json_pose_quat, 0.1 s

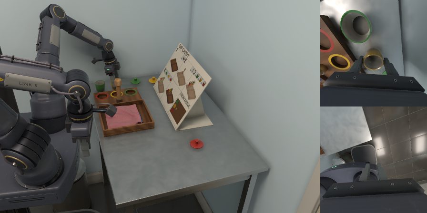R 235 -227 272, 0 0 -100, -8 -100 0, 22. L 352 590 40, 19 -6 -98, 28 96 0, 61. Base. Camera 325 -945 900, 15 81 -56, 99 -17 2
{"right": {"position": [0.235, -0.227, 0.272], "rotation": [0.002, -0.999, 0.041, 0.000], "gripper": 0.022}, "left": {"position": [0.352, 0.590, 0.040], "rotation": [0.101, 0.141, 0.985, -0.015], "gripper": 0.061}, "base": [0.000, 0.000, 0.000]}

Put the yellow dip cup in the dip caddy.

{"right": {"position": [0.235, -0.228, 0.272]}, "left": {"gripper": 0.048}}
